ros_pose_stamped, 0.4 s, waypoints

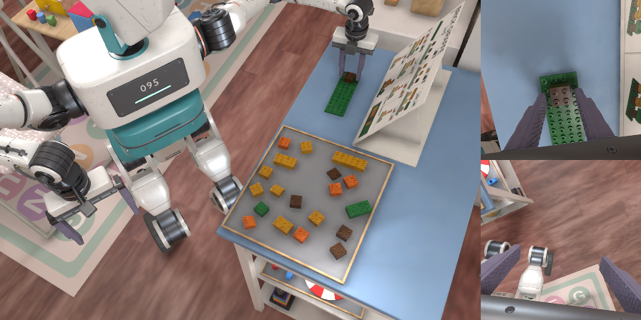R 369 -241 990, 0 0 -100, 0 -100 0, 128. L 177 633 796, 0 0 -100, 83 56 0, 46. Camera 932 -99 1829, -53 20 -82, 50 86 -11
right_pose: {position: {x: 0.3694, y: -0.2408, z: 0.9902}, orientation: {x: 1.000, y: 0.000, z: 0.000, w: 0.000}}
right_gripper: {position: 0.1280}
left_pose: {position: {x: 0.1766, y: 0.6327, z: 0.7959}, orientation: {x: 0.471, y: 0.882, z: 0.001, w: 0.000}}
left_gripper: {position: 0.0463}

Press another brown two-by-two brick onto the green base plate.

right_pose: {position: {x: 0.3693, y: -0.2409, z: 0.9900}, orientation: {x: 1.000, y: 0.000, z: 0.000, w: 0.000}}
left_pose: {position: {x: 0.2223, y: 0.5715, z: 0.8159}, orientation: {x: 0.472, y: 0.882, z: 0.001, w: 0.002}}
